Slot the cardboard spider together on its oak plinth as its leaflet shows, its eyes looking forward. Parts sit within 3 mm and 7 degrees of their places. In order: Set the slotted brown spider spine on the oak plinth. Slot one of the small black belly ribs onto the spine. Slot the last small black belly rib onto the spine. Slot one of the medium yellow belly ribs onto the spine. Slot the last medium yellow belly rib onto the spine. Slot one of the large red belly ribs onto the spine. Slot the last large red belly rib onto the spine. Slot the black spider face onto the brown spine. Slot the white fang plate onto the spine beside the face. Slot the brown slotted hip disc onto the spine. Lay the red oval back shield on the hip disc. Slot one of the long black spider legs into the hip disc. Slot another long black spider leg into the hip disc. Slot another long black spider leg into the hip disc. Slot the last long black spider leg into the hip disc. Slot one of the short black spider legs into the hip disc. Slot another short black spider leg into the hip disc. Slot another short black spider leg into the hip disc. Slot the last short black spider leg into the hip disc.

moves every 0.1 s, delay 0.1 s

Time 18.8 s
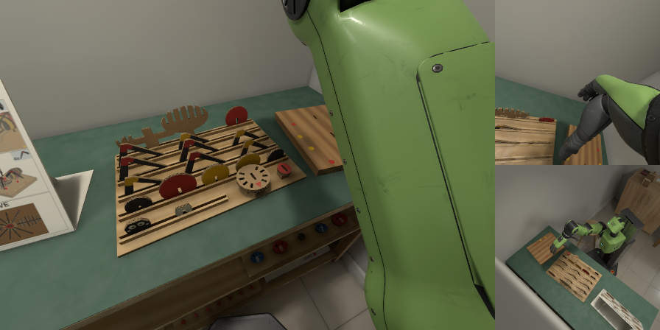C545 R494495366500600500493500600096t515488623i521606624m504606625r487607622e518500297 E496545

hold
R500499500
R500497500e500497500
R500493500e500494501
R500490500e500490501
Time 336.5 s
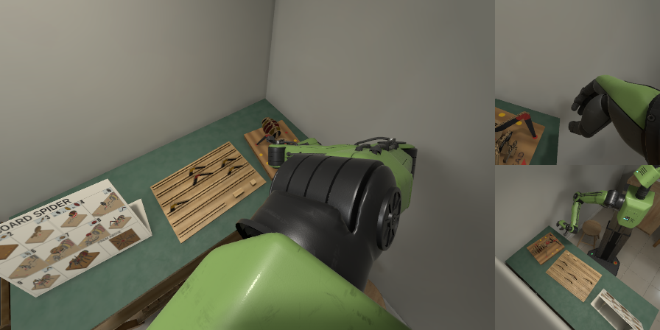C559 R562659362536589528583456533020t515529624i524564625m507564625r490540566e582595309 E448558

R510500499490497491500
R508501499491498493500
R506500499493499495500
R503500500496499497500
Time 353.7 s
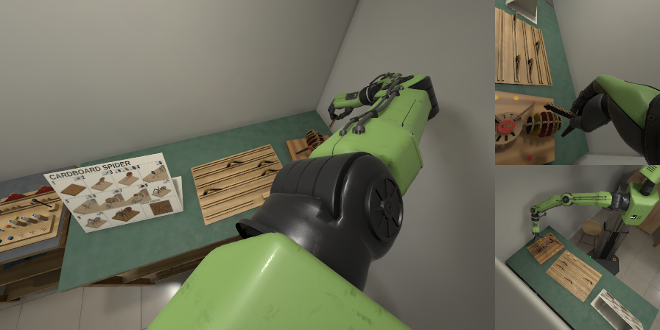C558 R593647399509597521409499541002t515537625i523554625m506552625r490543556e579569328 E448558

hold
hold
hold
hold
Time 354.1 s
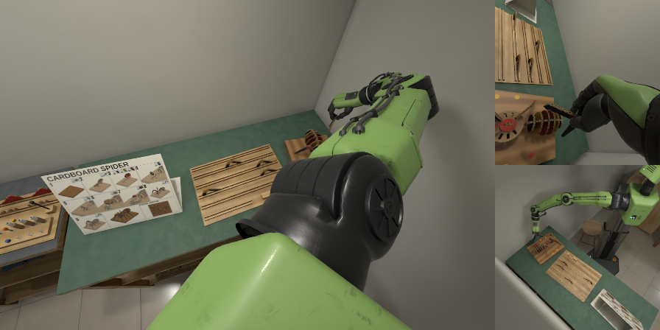C559 R593647399509597521409500541002t515537625i523554625m506552625r490543556e580568327 E448558

hold
R500503500e500503500
R499509500m499491495e500510500
R500517500e500517500
R500524500e501522499
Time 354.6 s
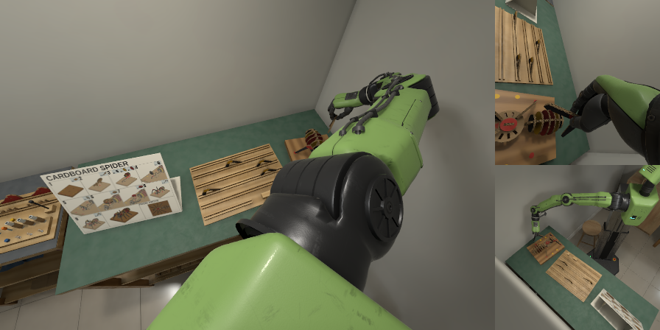C558 R593647400509597521409500541002t515537625i523554625m506552625r490543556e580568327 E448558

R500528500e501524499
R500526500e501523499
R500523500e500523499
R500521501e500522500
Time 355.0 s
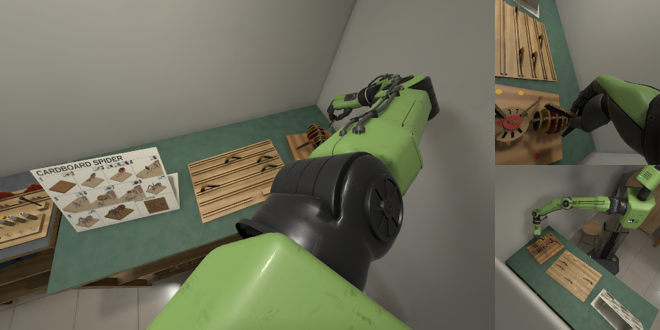C559 R593648399509597521409500541002t515537625i523554625m506552625r490543556e580569327 E448558

R500516501e499520501
R501508501e499510501
hold
hold
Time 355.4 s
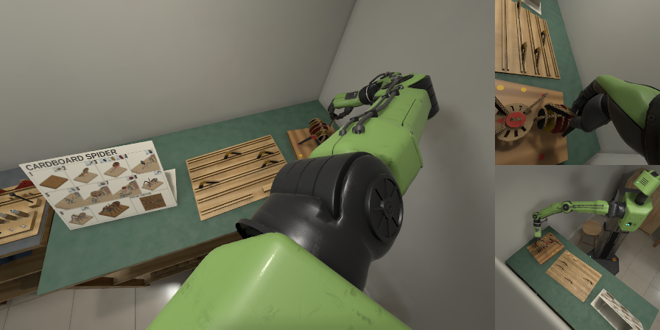C559 R593646400509597521409500541002t515537625i523554625m506552625r490543556e580568327 E448558

hold
R499500499
R500501499
R505510498502502499500
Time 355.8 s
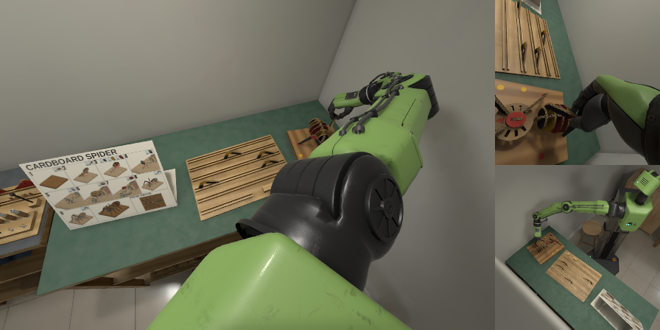C558 R593646400509597521409500541002t515537625i523554625m506552625r490543556e580568328 E448558

R511520495504505498500
R514526492505506497500
R514528492506507496500
R512525493505506496500
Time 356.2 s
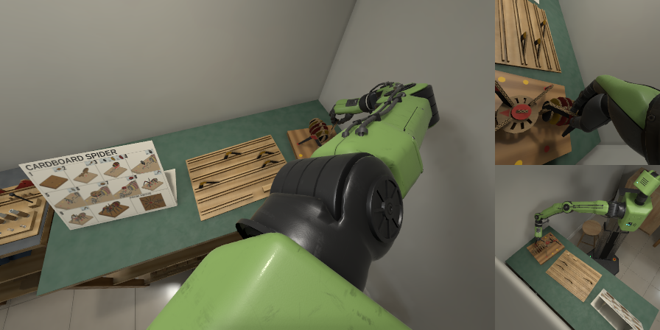C559 R597654398513596524411500546002t515537625i523554625m506552625r490543556e582572324 E448558

R509520494504505497500
R505512496
hold
hold
